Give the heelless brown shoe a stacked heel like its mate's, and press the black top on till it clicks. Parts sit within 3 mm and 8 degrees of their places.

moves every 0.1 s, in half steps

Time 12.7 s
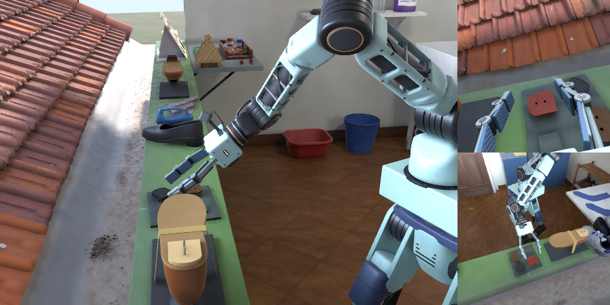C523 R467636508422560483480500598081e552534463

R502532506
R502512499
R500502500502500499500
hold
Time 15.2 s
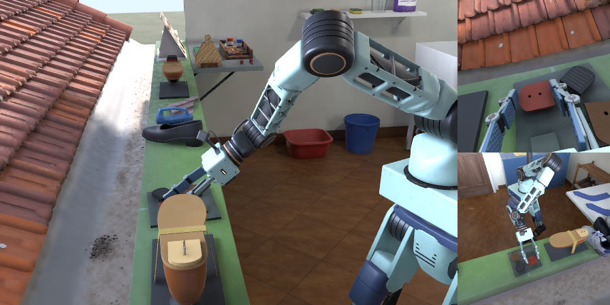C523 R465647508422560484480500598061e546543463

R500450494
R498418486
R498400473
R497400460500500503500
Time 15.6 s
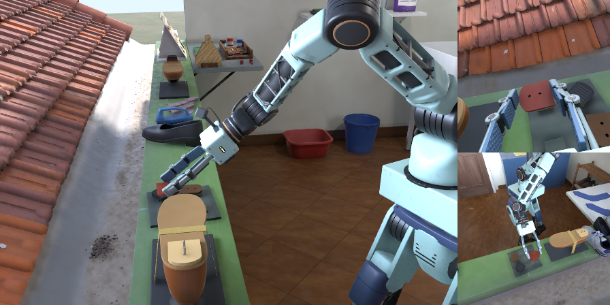C523 R465631505422560484480500598061e556530462

R496408443500502503500
R497420429500502503500
R501432418
R504444410500502503500
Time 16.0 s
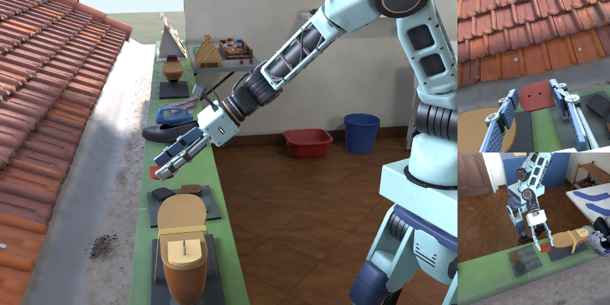C523 R464612488420559485481500598061e574517458

R506456403e570472474
R509466397498502501500
R514476396498502501500
R520484394
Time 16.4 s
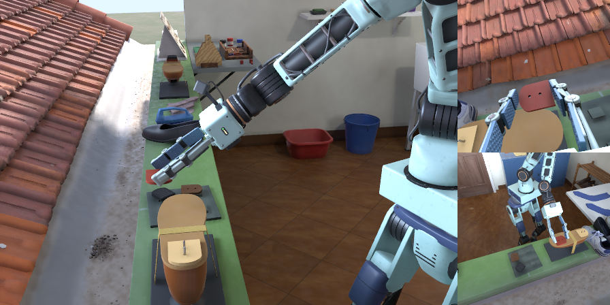C523 R467605465420558486483500599061e588511453

R524492393498502501500
R530498393500502500500
R534506395502502499500
R536512398500502497500
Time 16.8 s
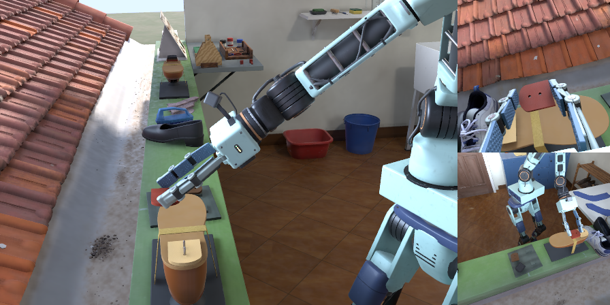C523 R474605442420558488485500599061e600512445

R539520401
R541528407500502497500
R537530426
R525528452500500497500
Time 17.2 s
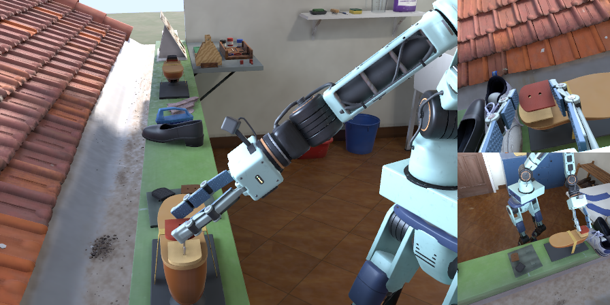C523 R482611424420560489486500599061e609518435

R512520480
hold
R502502499
hold
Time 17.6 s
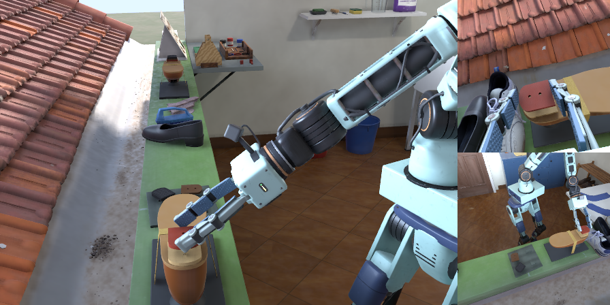C523 R483613422421560489486500599061e610519432

hold
R500502500
R500506500
R500510500
R500510500
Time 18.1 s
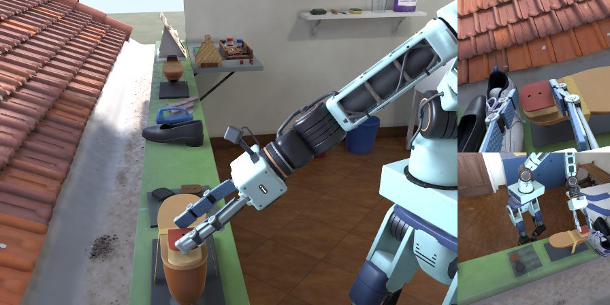C523 R483614423421560489486500599061e610520432

R502510499
R500510500
R500510500
R500510500
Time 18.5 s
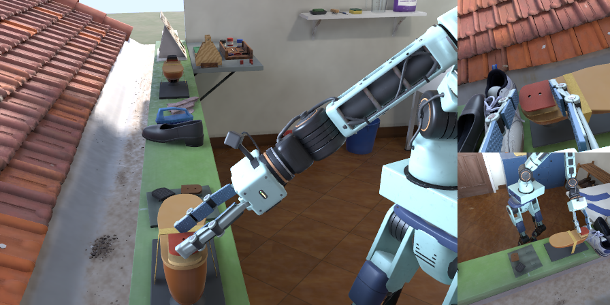C523 R483616422421560489486500599061e609522430

R500510500
R500510500
R500510500
R500508500
